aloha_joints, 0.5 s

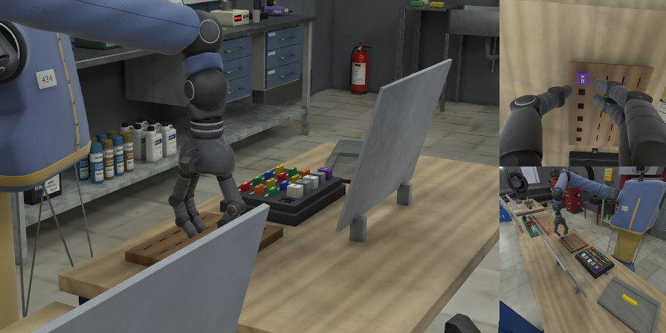R joints 131 56 -135 110 -73 17 -27, 690 -454 88, 0 1 -100, -96 26 0, 35, tips 0 -30 176, 15 28 178, -15 28 178. Torso joints 598. Base. Camera 1140 -1853 624, -25 93 -27, 97 26 1
[2.285, 0.983, -2.361, 1.927, -1.278, 0.289, -0.470, 0.23, 0.000, -0.030, 0.176, 0.015, 0.028, 0.178, -0.015, 0.028, 0.178, 0.598, 0.000, 0.000, 0.000]

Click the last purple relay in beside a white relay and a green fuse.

[2.246, 1.004, -2.372, 1.923, -1.258, 0.244, -0.490, 0.23, 0.000, -0.029, 0.176, 0.015, 0.028, 0.178, -0.015, 0.028, 0.178, 0.598, 0.000, 0.000, -0.001]
